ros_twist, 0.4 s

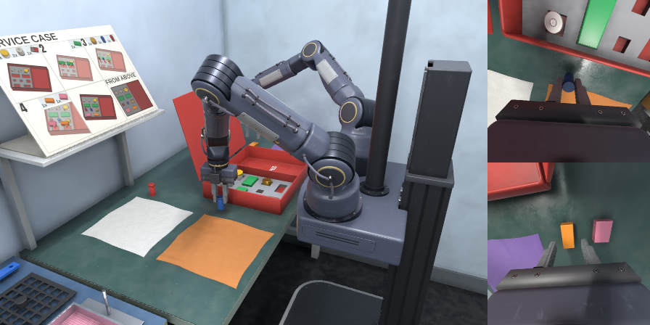R 558 -407 68, 0 1 -100, 100 -6 0, 49. L 430 130 51, 0 0 -100, -98 -18 0, 23. Base. Camera -101 1014 657, 41 -81 -42, -90 -44 -3

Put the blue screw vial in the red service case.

right_twist: {linear: {x: 0.000, y: 0.000, z: 0.000}, angular: {x: 0.00, y: 0.00, z: 0.00}}
right_gripper: {position: 0.049}
left_twist: {linear: {x: -0.019, y: -0.037, z: 0.145}, angular: {x: 0.00, y: 0.00, z: 0.00}}
left_gripper: {position: 0.021}
cmd_vel: {linear: {x: 0.000, y: 0.000}, angular: {z: 0.000}}
